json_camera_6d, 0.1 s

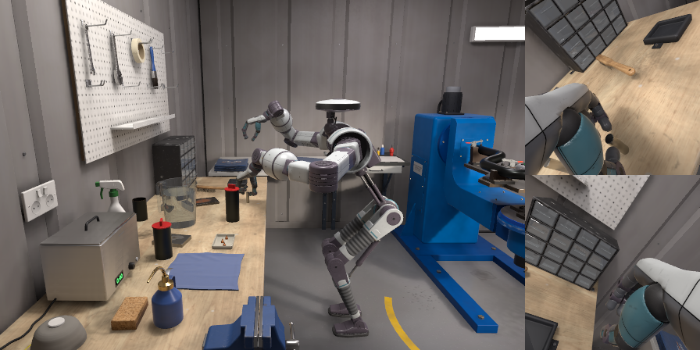R -83 -247 2345, -25 92 29, -94 -30 15, 26, tips 22 35 154, 30 81 155, 6 81 154. L -86 111 1921, 1 97 23, 85 11 -51, 16, tips 24 -33 133, 26 -84 135, 9 -54 93. Base. Camera 1472, -1 -97 -23
{"right": {"position": [-0.083, -0.247, 2.345], "rotation": [-0.227, 0.237, -0.945, -0.942, -0.300, 0.151], "gripper": 0.026, "thumb": [0.022, 0.035, 0.154], "index": [0.030, 0.081, 0.155], "middle": [0.006, 0.081, 0.154]}, "left": {"position": [-0.086, 0.111, 1.921], "rotation": [0.523, -0.200, 0.829, 0.852, 0.109, -0.511], "gripper": 0.016, "thumb": [0.024, -0.033, 0.133], "index": [0.026, -0.084, 0.135], "middle": [0.009, -0.054, 0.093]}, "base": [0.000, 0.000, 0.000]}

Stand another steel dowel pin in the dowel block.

{"right": {"position": [-0.083, -0.247, 2.345], "rotation": [-0.227, 0.237, -0.945, -0.942, -0.300, 0.151], "gripper": 0.026, "thumb": [0.022, 0.036, 0.153], "index": [0.030, 0.082, 0.155], "middle": [0.006, 0.082, 0.155]}, "left": {"position": [-0.085, 0.117, 1.922], "rotation": [0.523, -0.200, 0.829, 0.853, 0.113, -0.510], "gripper": 0.016, "thumb": [0.024, -0.033, 0.133], "index": [0.026, -0.084, 0.134], "middle": [0.009, -0.054, 0.093]}, "base": [0.000, 0.000, 0.000]}
